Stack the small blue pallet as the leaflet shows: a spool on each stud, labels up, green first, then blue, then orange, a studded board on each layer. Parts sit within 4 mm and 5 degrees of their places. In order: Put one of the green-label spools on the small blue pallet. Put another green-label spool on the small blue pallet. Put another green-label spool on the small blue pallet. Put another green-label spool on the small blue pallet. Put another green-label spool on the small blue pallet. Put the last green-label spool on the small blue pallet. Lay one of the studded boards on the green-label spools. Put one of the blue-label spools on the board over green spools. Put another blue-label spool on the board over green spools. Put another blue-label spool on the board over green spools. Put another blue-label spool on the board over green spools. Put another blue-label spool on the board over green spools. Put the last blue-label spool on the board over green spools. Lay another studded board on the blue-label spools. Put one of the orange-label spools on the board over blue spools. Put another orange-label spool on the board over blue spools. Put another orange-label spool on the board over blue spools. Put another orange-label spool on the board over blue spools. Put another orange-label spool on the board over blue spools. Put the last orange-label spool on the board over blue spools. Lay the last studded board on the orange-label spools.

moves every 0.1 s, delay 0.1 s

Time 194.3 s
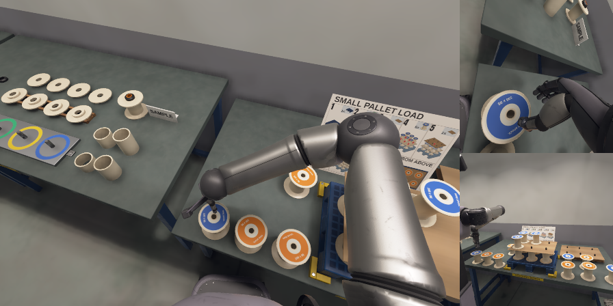C555 R486655310514596476456528585051t513507604i517570605m503571605r489571602e556567303

hold
hold
hold
R498508498
R496518497
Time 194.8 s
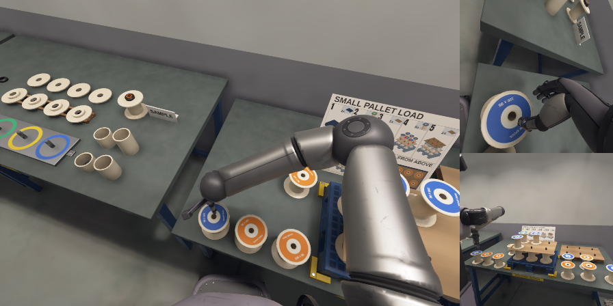C555 R486656311514596476456528586051t513507604i517570605m503571605r489571602e555568303

R496525497
R497525498
R499521499
R499516499
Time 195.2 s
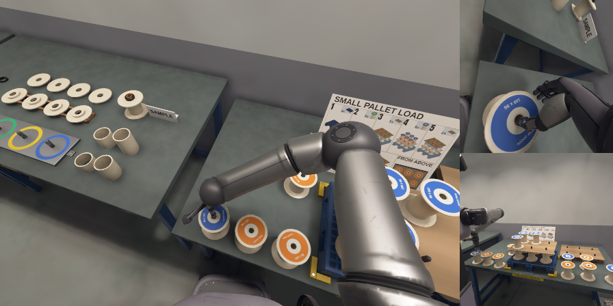C555 R485664310514596476456528586051t513507604i517570605m503571605r489571602e552573304

R500510500
hold
hold
hold
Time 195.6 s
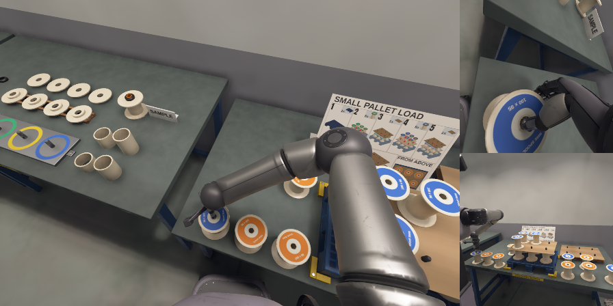C555 R485668310514596476456528586051t513507604i517570605m503571605r489571602e551576304

Rt500505500i500495500m501496499r500496500
Rt500506500i500494500m501495499r500495500
Rm500495500r500495500
Rt500505500i500495500m500496500r500495500
Ri500495500m500496500r500495500
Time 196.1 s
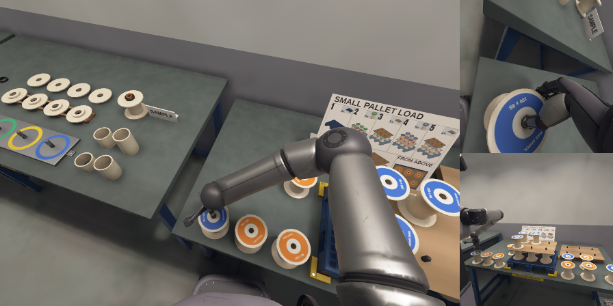C555 R485668310514596476456528586041t513512604i517565605m503566605r489566602e551576304

Rt500504500m500495500r500495500
Rt500504500i500496500m500496500r500495500
Rt500504500i500496500m500496500r500495500
Rt500504500m500496500r500495500
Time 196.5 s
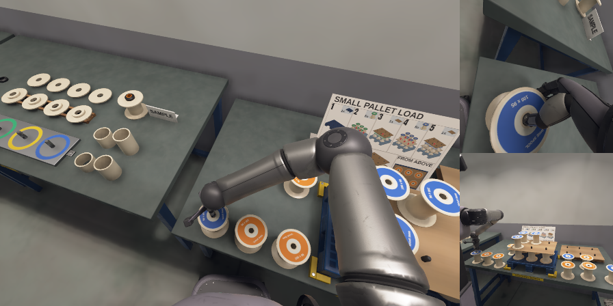C555 R485668310514596476456528586031t513516604i517559605m503561605r489560602e551576304

Rt500504500i500496500m500496500r500495500
Rt499504500m500496500r500495500
Rt499500500i500496500m500496500r500495500
Ri500501500m500496500r500495500
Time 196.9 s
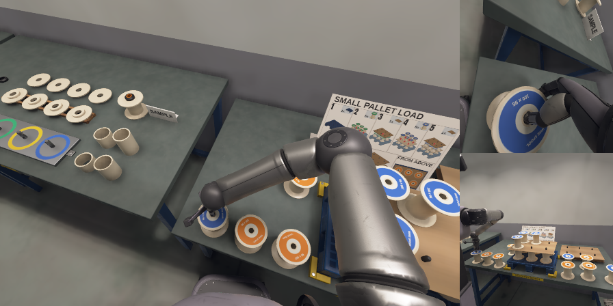C555 R485668310514596476456528586025t513519605i517556605m504556605r489554602e551576304

Rm500496500r500495500
Rm500496500r500495500
Rm500496500r500495500
Rm500496500r500495500
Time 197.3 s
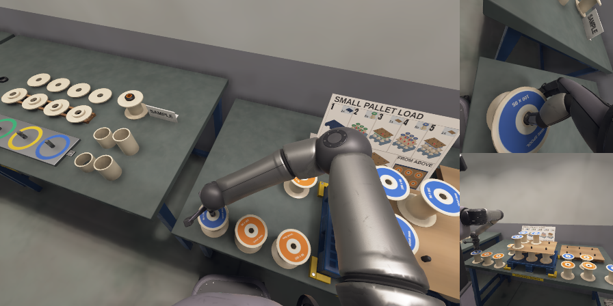C555 R485668310514596476456528586024t512518605i517557605m504551605r489548602e551576304

Rm500496500r500495500
Rm500495500r501500500
Rt500506499m500500499r500503500
Rt501512498i500496499m500500499
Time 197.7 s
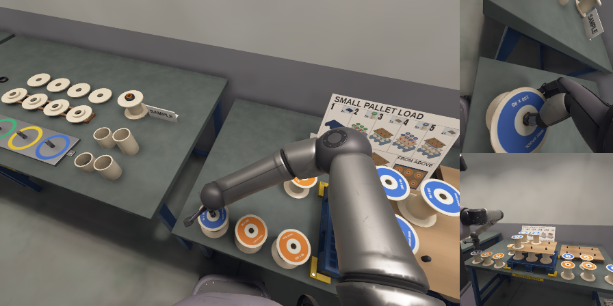C555 R485668310514596476456528586023t512517605i517557605m503547606r489545603e551576304

Rt501517496i500494498m500498498
R499498499i500493499m500495498r500500499
R499490499t500514497i500494499m500493498r501497499e503496500
R499480499m501493497e505488500
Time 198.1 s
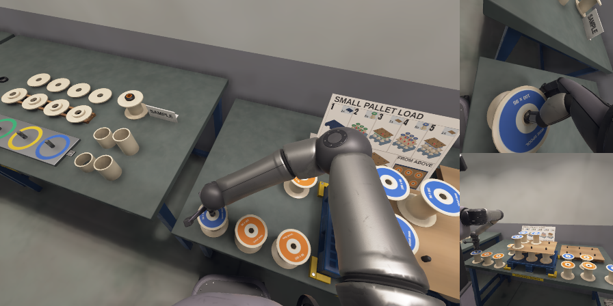C555 R485668310514596476456528586018t513521604i517554604m503550605r489548602e551576304

R498465499500498500500i500496499
R497451499500495499500t500515496r500499500e508467498
R494441499500491499500e508461496
R491435498500489499500e507458494
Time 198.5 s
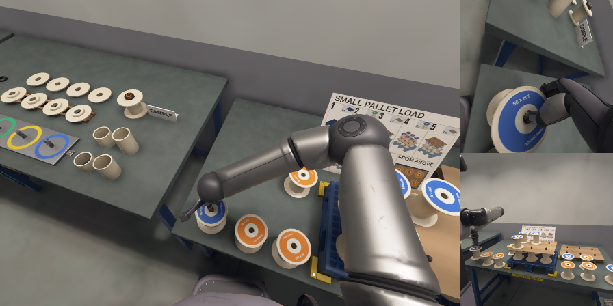C555 R484654310515596477453528584018t513521604i518552604m504550605r490546602e553568303

R490433498499487499500e505457491
R488432498499486498500e504460490
R488432498499486498500e504465489
R487432498499486499500e503469489
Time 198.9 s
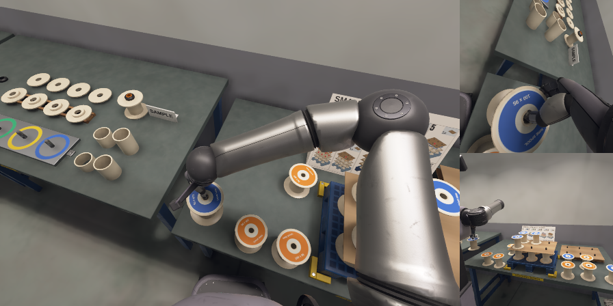C555 R481631309520596479441529575018t513521604i518552604m504550605r490546602e556553301

R487432498499487499500e502473490
R487433498499488499500e499475490
R489439498500489499500e497481492
R490447499500491499500e496484493
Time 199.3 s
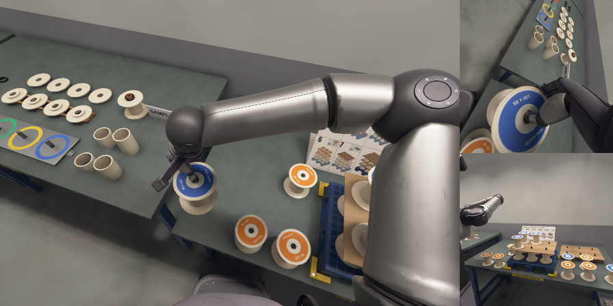C555 R477607309524595482430530565018t513521604i518552604m504550605r490546602e556543297

R492459500e495488495
R494471500
R497484500500499499500
hold
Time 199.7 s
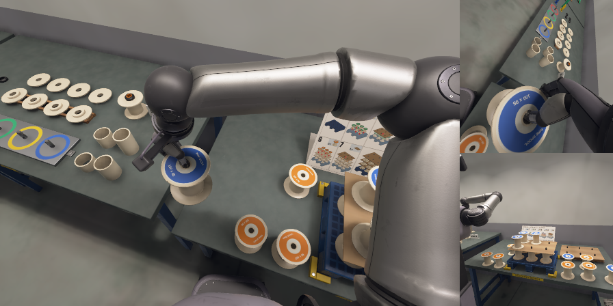C555 R474594309526595484426530560018t513521604i518552604m504550605r490546602e555538295

Rt499514497i500498500m500492497r500499499
hold
hold
hold
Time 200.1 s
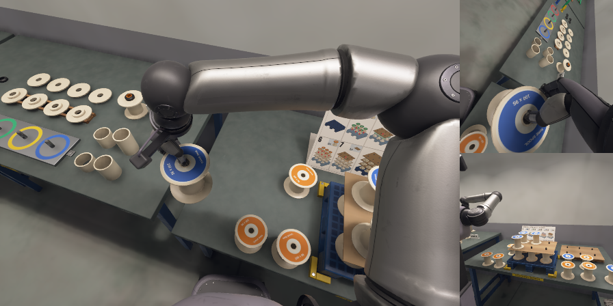C555 R474592309527595484426531560018t513521605i518553605m504550606r490546602e555538295

hold
R499500499
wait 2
R500500499 B500498498
B500491493
R501499499 B500481485
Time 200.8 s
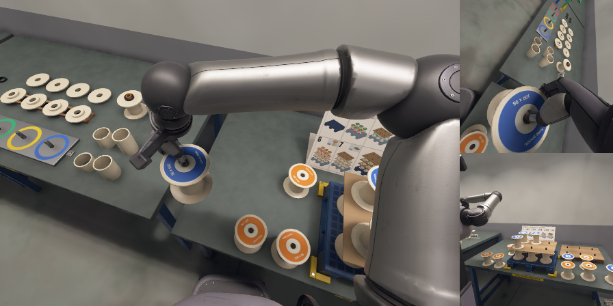C555 R474592309527595484426531560018t513521605i518553605m504550606r490546602e555538295

B500472476
B500463469
Rt498514496m500491496 B500455463
B499448457
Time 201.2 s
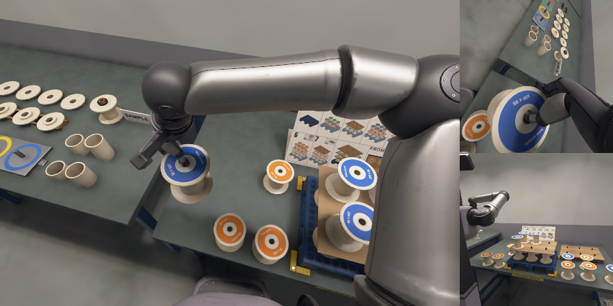C555 R475592309527595484426531560018t513521605i518553605m504550606r490546602e552538295

B498442451
B498438447
B498435445
B498433443
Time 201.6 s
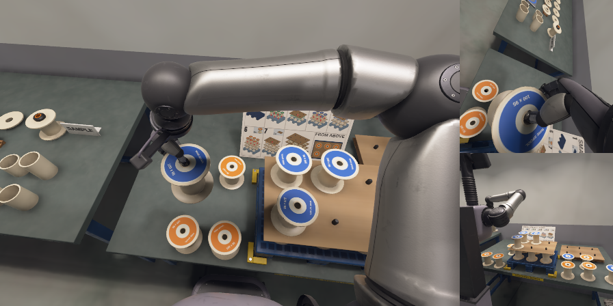C555 R474592309527595484426531560018t512521605i518553605m503549605r489546602e550538295

B498432443
B498433444
B498435445
R499499498500500500500 B498439448
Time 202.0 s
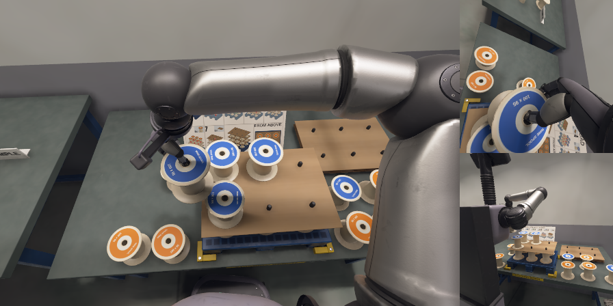C555 R474592309526595484426531560018t512521605i518553605m503549605r489546602e549538295

B498444453
B499451459
B500458465
B500466471
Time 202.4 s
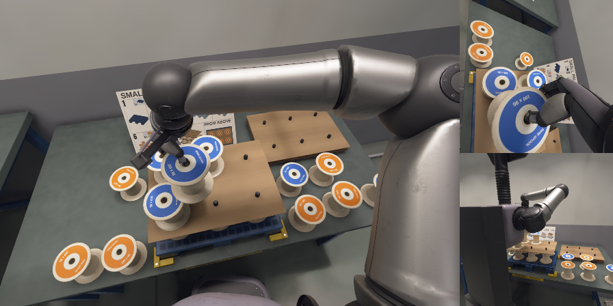C555 R474592309526595484426531560018t512521605i518553605m503549605r489546602e551538295

B500475478
B500485487
B500494495
hold
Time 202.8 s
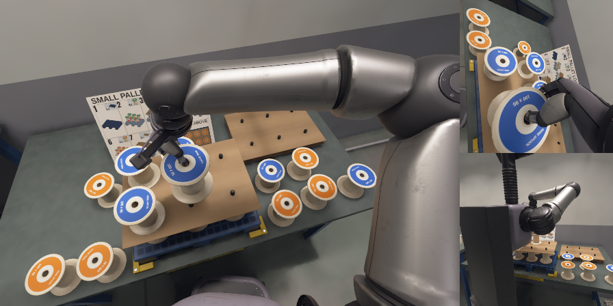C555 R474592309526595484426531560018t512521605i518553605m503549605r489546602e553538295

hold
hold
hold
hold
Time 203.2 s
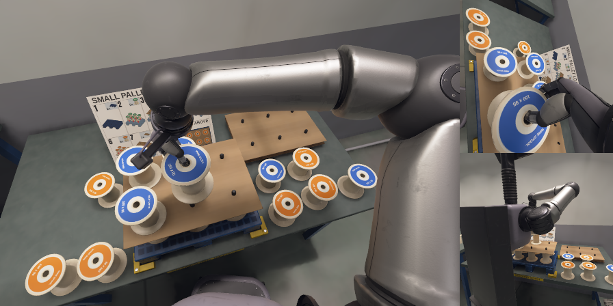C555 R475592309526595484426531560018t512521605i518553605m503549605r489546602e555538294

hold
hold
R496507499500498500500
R493517499500496500500
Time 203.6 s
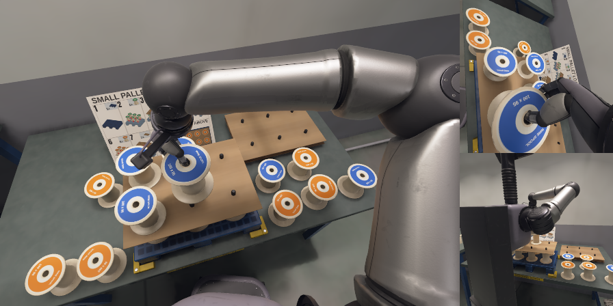C555 R474592309526595484426531560018t512521605i518553605m503549605r489546602e555538295

R489531499500492499500
R485541498500489499500e484519512
R485546498499488499500e483523513
R486545497499489499500e484524512
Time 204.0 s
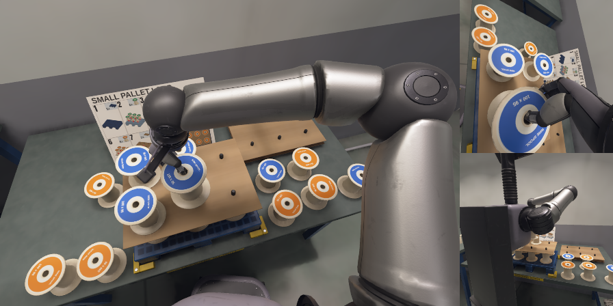C555 R471604309529595486421532552018t512520605i518553605m503549605r489546602e552541297

R491536498500493499500e489519509
R496526498t500515496m501491495r500500501
R498514499
hold
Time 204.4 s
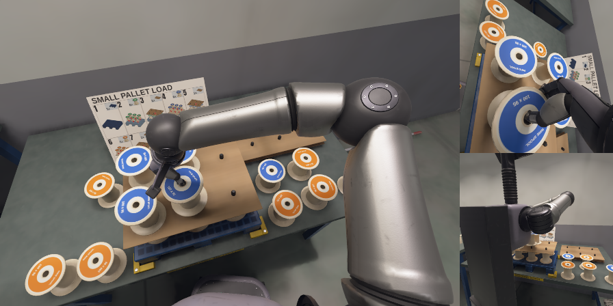C555 R468617308531594488417533545018t512521605i518553605m503549605r489547602e547549301

hold
hold
R501502497500500501500
R502505495
R503509496500500502500
